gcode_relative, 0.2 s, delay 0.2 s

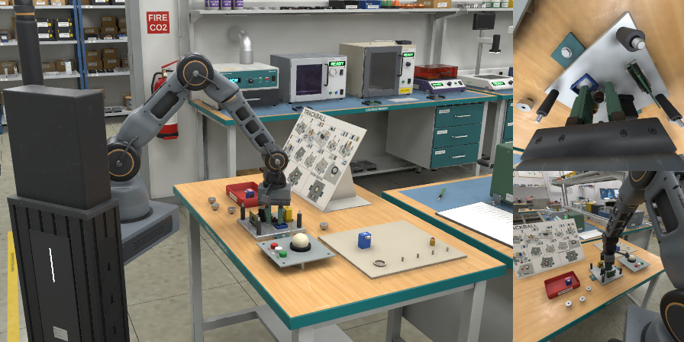R 308 -358 38, 0 -1 -100, -32 95 -1, 23. Base. Camera -1088 -962 666, 86 41 -30, 43 -90 0

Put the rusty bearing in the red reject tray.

G91 G1 X0.0 Y0.0 Z0.0 A0.0 B0.0 C0.0 S0.8
